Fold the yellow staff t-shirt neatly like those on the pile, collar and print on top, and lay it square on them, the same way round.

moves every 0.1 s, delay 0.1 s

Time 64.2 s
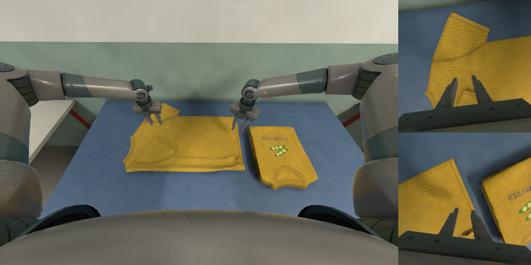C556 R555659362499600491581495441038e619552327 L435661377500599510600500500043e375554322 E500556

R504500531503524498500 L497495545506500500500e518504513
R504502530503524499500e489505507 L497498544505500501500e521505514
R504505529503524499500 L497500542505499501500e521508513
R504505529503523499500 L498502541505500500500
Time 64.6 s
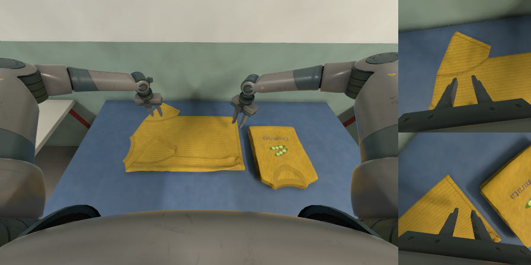C556 R556659372500600494562495422038e616552329 L434659391500599516600500500043e380554325 E500556

R503507527502522499500 L497505539505500500500
R503509524502521499500 L497508536504500500500
R503509523502520499500 L498508535504500500500
R503509522502518500500 L499509531504500500500
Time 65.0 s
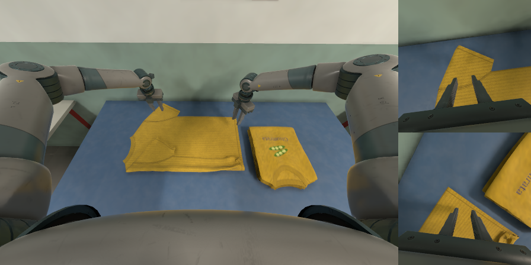C556 R557663381499600496540497408038e612555331 L433662405500598520600500501043e386559329 E500556

R503509520502517500500 L498509529504500500500
R503509517502515500500 L498509526504500500500
R503508515502514499500 L498508523
R502507513502512499500 L499508520503500500500
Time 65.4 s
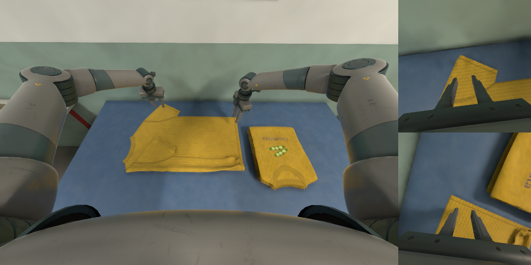C556 R558666388499600498521498402038e608558332 L432665415500597523600500500043e392564331 E500556

R501506511502510499500 L499508518
R501505510501509500500 L499507516502500501500
R501504509501508500500 L499506514502500501500
R502504508501508500500 L500506512
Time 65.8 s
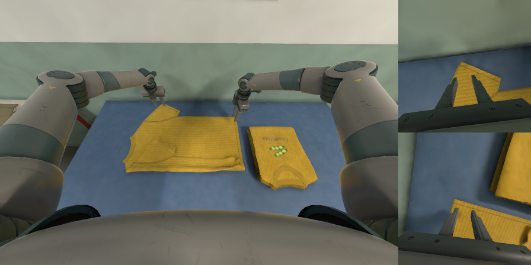C556 R559669392500600499509499400038e606560333 L432668421500597526600500500043e398568333 E500556

R501503507501507500500 L500505510502500500500
R501502504 L500503507
Le509504504
L500499500
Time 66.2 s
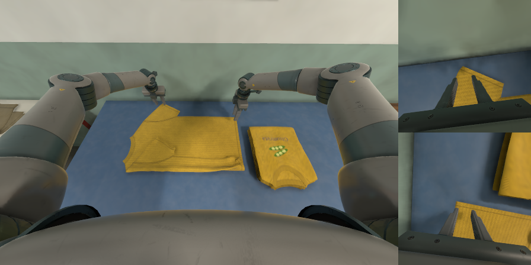C556 R559670395500600500501500400038e604562334 L432670425500596527600500500043e401571334 E500556

hold
hold
hold
hold
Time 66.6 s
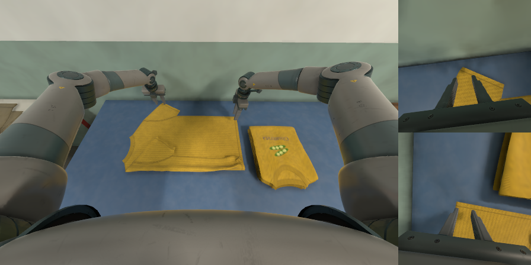C556 R559669395500600500500500400038e604561334 L432669426500596527600500500043e402569334 E500556

hold
R499499499
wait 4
R500501499 L501501499
R501503499 L501503500
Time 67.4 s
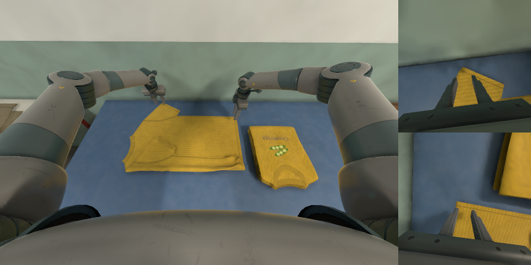C556 R559669395500600500500500400038e604561334 L432669426500596527600500500043e402569334 E500556

R501505499 L501505501
R501506499 L501505501
R501507499 L501505501
R501507499500500499500 L501506501
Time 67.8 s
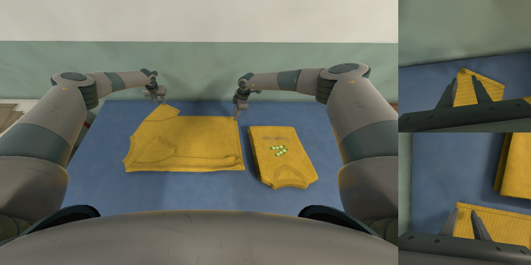C556 R559671395500600500500500400038e604562334 L432671426500596527600500500043e403570335 E500556

R501507499 L501506501
R500506499 L502506500
R501506499 L501505501
R501506499 L501505501
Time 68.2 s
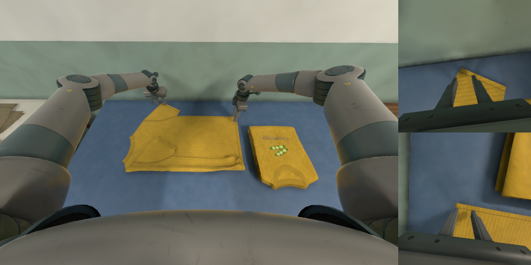C556 R560673395500600500500500400038e603564334 L433673427500596527600500500043e405572335 E500556

R501506499 L501505501
R500507500 L501505500
R500507500 L502506500
R500505499 L502504500
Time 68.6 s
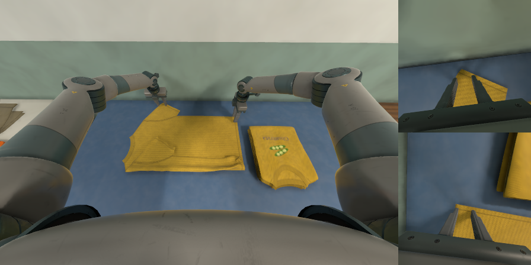C556 R560675395500600500500500400038e602566334 L433675428500596527600500500043e407574335 E500556

L501502500
hold
hold
hold
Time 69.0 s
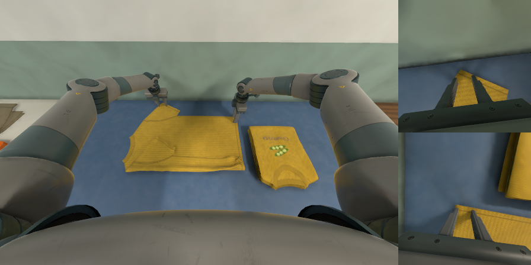C556 R560677395500600500500500400038e602567334 L433677428500596527600500500043e409576335 E500556

R500499499
hold
hold
L500498498
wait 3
R500500499 L500499498
R500501499 L500500498
R500503499 L500501499
R500503499 L500501499
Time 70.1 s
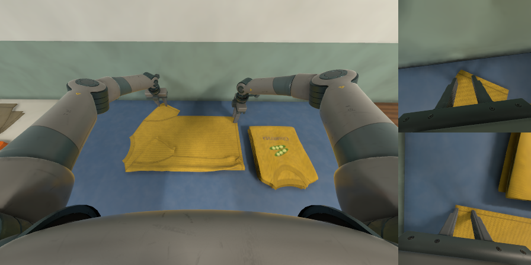C556 R560678396500600500500500400038e602567334 L433677428500596527600500500043e409576335 E500556

R500503499 L500501499
R500503499
R500503498 L500500498
L500501499
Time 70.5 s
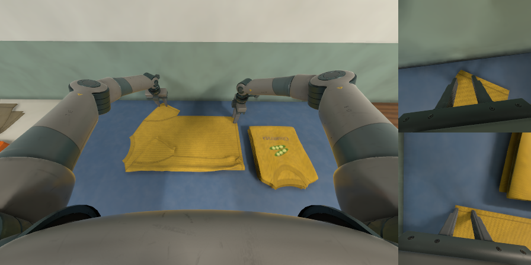C556 R560678396500600500500500400039e601568334 L433677429500596527600500500043e410576336 E500556

L500502499
L500502499
hold
hold
